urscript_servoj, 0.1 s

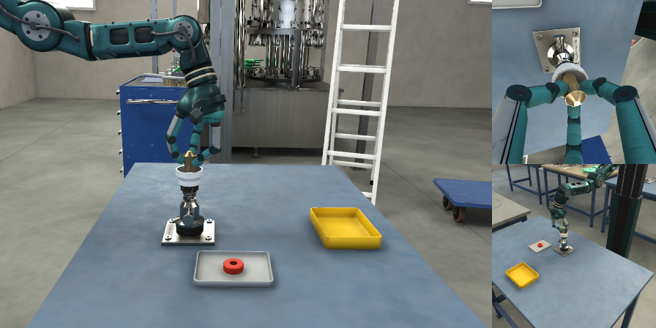R joints 7 55 41 -14 -74 -148, 646 -80 176, -20 15 -97, -76 60 25, 20, tips 0 -18 150, 16 9 151, -16 9 151. Torso joints 807. Base. Camera 636 -929 416, 14 95 -28, 99 -14 3
servoj([0.1264, 0.9614, 0.7119, -0.2399, -1.2989, -2.5808])
rq_move(221)
set_thumb([0.000, -0.018, 0.150])
set_index([0.016, 0.009, 0.151])
set_middle([-0.016, 0.009, 0.151])
set_torso([0.807])
set_base([0.000, 0.000, 0.0000])

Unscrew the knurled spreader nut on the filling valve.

servoj([0.1321, 0.9569, 0.7321, -0.1241, -1.2660, -2.8626])
rq_move(186)
set_thumb([0.000, 0.020, 0.121])
set_index([-0.028, -0.016, 0.104])
set_middle([0.029, -0.017, 0.102])
set_base([0.000, 0.000, 0.0002])
